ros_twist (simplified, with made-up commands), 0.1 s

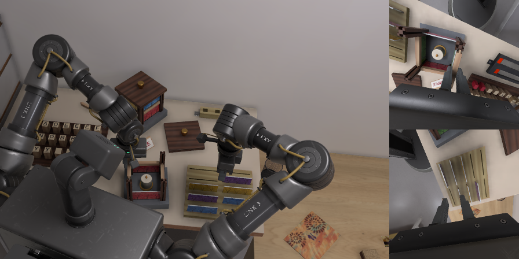R 441 -249 200, 0 0 -100, 97 24 0, 28. L 379 48 151, 6 3 -100, -44 90 0, 11. Base. Camera -323 -337 1266, 63 16 -76, 35 -93 10

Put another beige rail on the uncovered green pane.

right_twist: {linear: {x: 0.000, y: 0.000, z: 0.000}, angular: {x: 0.00, y: 0.00, z: 0.00}}
right_gripper: {position: 0.028}
left_twist: {linear: {x: 0.003, y: -0.005, z: -0.033}, angular: {x: 0.03, y: 0.12, z: 0.00}}
left_gripper: {position: 0.000}
cmd_vel: {linear: {x: 0.000, y: 0.000}, angular: {z: 0.00}}
